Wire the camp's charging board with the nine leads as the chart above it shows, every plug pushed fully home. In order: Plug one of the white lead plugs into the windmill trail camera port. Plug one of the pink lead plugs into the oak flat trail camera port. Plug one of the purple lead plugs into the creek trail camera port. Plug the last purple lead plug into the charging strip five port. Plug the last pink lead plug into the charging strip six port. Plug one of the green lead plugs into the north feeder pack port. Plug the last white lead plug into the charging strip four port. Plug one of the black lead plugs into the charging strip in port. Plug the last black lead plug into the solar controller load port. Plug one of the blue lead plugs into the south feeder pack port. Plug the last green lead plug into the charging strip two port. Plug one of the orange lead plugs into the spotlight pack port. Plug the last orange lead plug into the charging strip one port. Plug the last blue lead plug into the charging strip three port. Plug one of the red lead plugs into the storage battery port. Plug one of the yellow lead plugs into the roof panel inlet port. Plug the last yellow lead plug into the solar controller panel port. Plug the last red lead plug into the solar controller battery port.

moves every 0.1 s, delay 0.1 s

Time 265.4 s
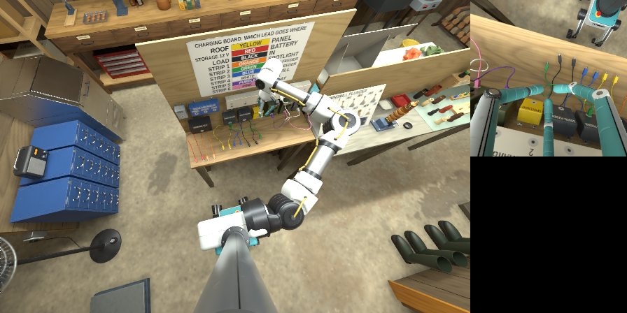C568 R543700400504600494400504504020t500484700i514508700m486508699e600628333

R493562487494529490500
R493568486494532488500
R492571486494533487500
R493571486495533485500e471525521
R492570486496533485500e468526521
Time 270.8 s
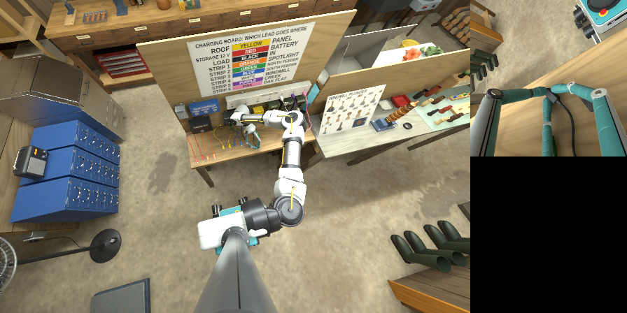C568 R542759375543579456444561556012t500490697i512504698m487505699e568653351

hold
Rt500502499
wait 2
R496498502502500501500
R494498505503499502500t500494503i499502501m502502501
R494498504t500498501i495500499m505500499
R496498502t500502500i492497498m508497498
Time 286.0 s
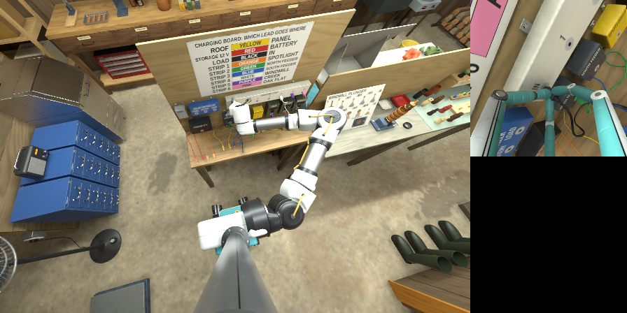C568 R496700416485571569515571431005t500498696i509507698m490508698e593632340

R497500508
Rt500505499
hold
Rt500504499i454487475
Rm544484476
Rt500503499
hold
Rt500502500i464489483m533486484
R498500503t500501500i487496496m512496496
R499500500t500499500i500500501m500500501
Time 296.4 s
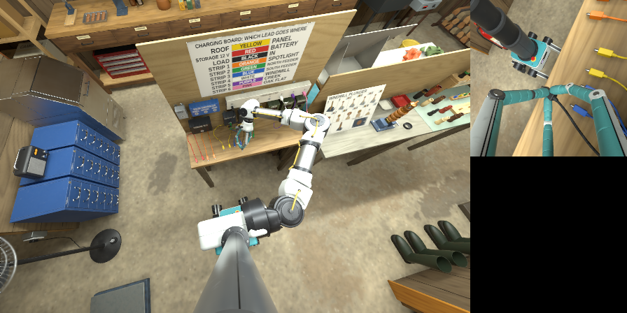C568 R512743367484589457478540589005t500494696i509504698m489505698e588649344

R476456506537443521500t500504499
R473464511537441516500t500503499
R470470515537439511500e505492496
R469473518538438506500e498491500
R467474519538437502500i473496489e495492502
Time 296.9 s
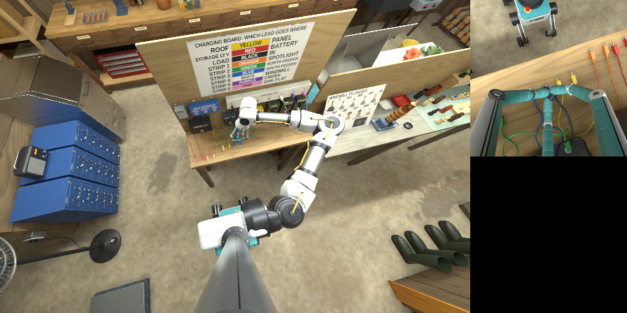C568 R501727375481598496410485540005t500494696i509504698m489505698e596641339

R467475519538438497500m527495489e491492504
R468475519538438492500t500502500e489492505
R468474519538439487500e486488506
R468473519538440483500e482488507
R468473519538442478500e480486508
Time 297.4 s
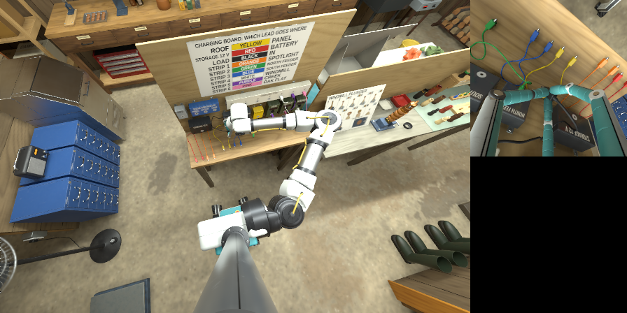C568 R489718386481593531413498451006t500494697i509504698m489505698e590637342

R468473519538444474500e477483508
R468472518538446470500
R468472518537449467500t500501500
R471474516534455466500i472497489
R475477514531462468500
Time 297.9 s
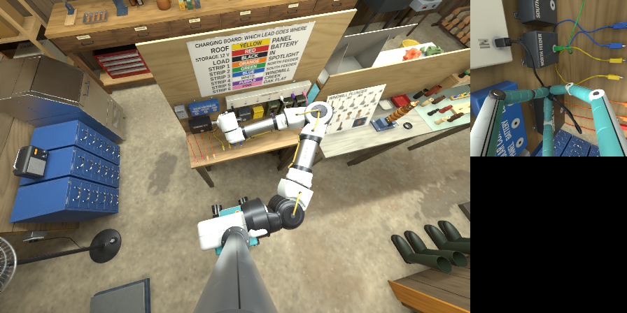C568 R477706396481577561477557421006t500494697i509504698m489505698e578629345

R481482510524472474500
R486486507517481481500m528495488
R492491503510489489500
R496495501
Ri472496488
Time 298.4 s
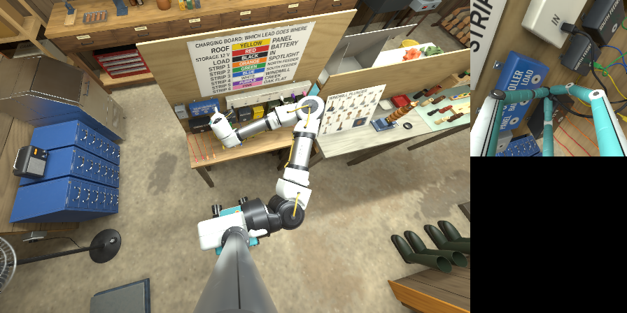C568 R472701400482566572514575435006t500494697i509504698m489505698e572624346

hold
hold
hold
hold
hold
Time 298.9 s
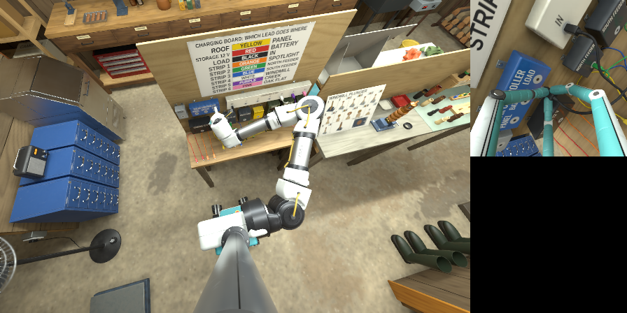C568 R472700400481566573515575436006t500494697i509504698m489505698e572624346

R499498505499502498500e497493499
R499497510497503497500
R498496513
R497497511
R497499508
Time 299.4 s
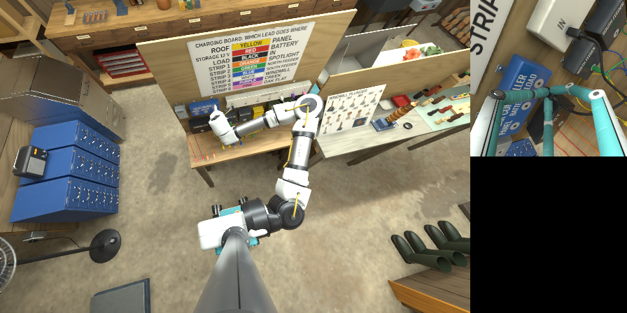C568 R472700404485568572515573434006t500494697i509504698m489505698e569622346

R497501505
R497502503
R496502502t500501500
R497501501
hold
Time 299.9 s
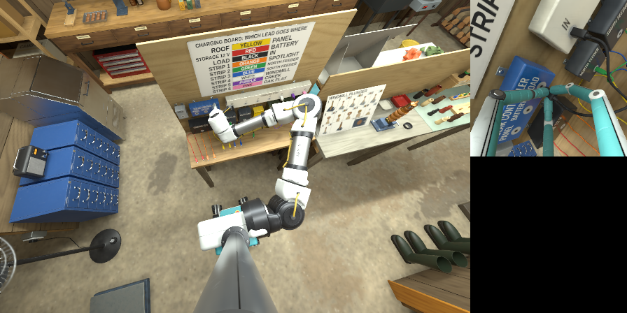C568 R471701406485568572516573434006t500494697i509504698m489505698e568622347

Rt500500501
hold
R499500500
Rt500500499
hold
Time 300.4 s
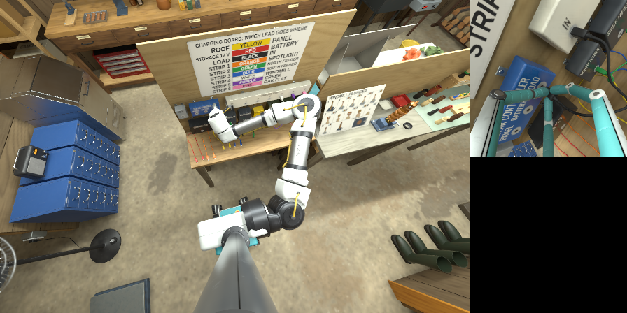C568 R471701406485568572515573434006t500494697i509504698m489505698e568623347

hold
Rt500501500
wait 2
R499498501
R499498502
R499497503
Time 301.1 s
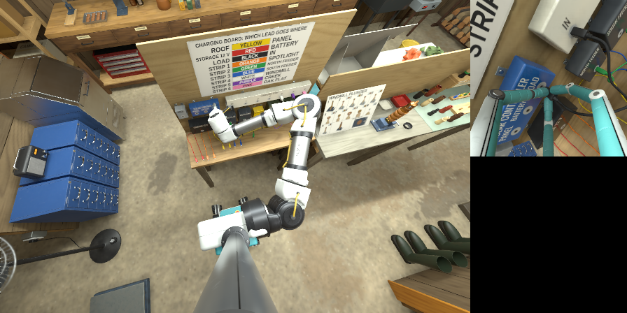C568 R471701406485568571516573433006t500494696i509504698m490506698e568623347

R499498504
R499498505
R498498505m527493488
R498498504
Ri471496488
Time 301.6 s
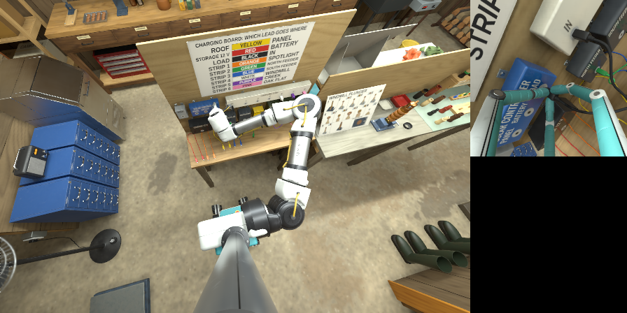C568 R471700408485568571515573433007t500494696i510505699m491508698e568623347

Rm526490489
hold
Rm525490489
hold
Rt500507498i460489480m536483481
R497499502t500513495i454485474m542479475
R496499502i453485474m543479475
R495500502m542480476
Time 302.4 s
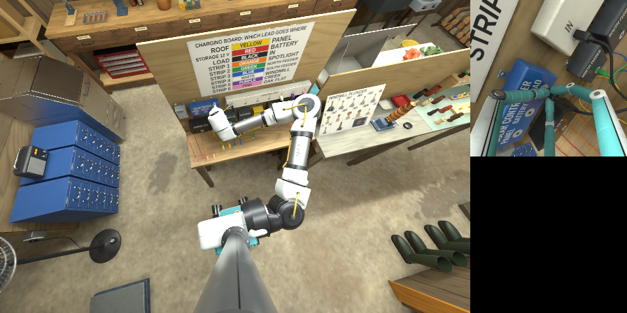C568 R470700408485568571515573433005t500496696i509505698m490508697e567622347

R495501503t500510496i456488477m540482478
R495501504
R495500505
R496500506i456488476m541482477
R496500508t500508497
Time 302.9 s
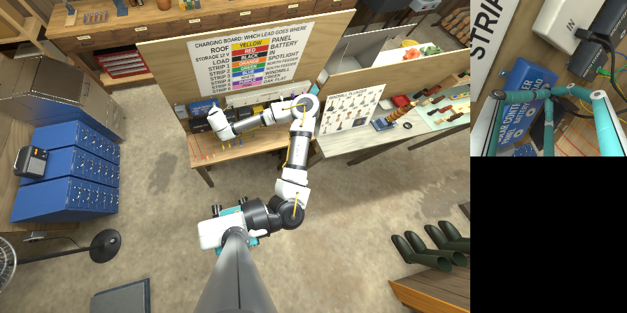C568 R469700409485568571516573433004t500498695i508507698m489507698e566623348

R497500509t500507498m542483477
R497500509
Ri458485477m543484477
Rt500517491i465476480m537478480
hold
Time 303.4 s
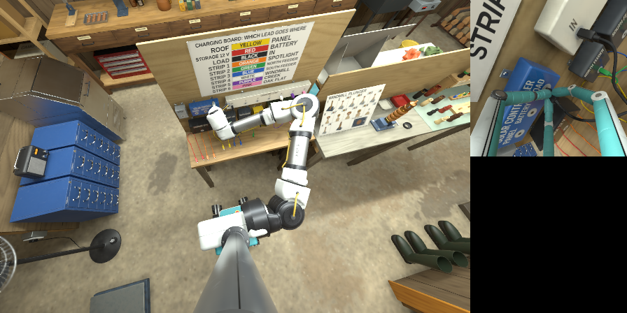C568 R469700410485569571516573433004t500499695i508509697m489507698e566623349

Rm537480480
Rt500511495
Rt500505500i470487484m527491487
Rt500497503i478490489m516500495
Rt500488508i492498497m501509505
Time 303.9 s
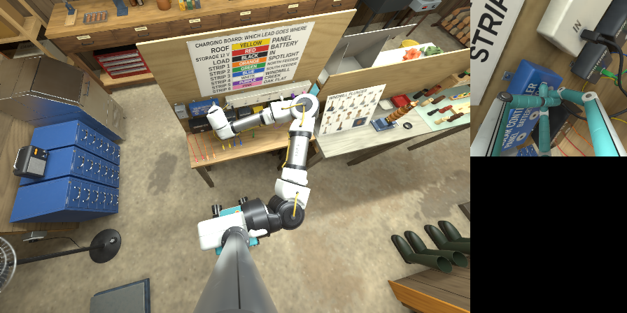C568 R469700411485568572515573434015t500516685i494495692m510485685e566623348

Rt500474514i510508507m484518514
Ri507506507m488516513
Rt500482510i502503502m493513509
Rt500481509i503505501m492515508
Rt500480509i504506502m490516508
